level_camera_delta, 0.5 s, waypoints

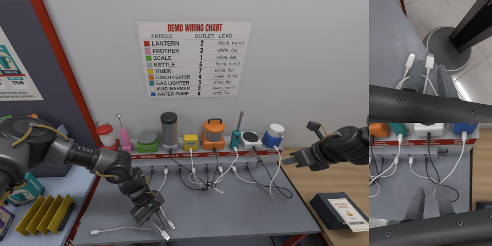R 383 448 381, -15 86 49, 96 0 29, 23. L -90 650 242, 44 82 -37, -65 0 -76, 27. Base. Head -3 36. Camera 695, 0 59 81, 100 0 0

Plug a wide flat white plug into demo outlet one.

R500500500 L511527491500500500500 B500500500
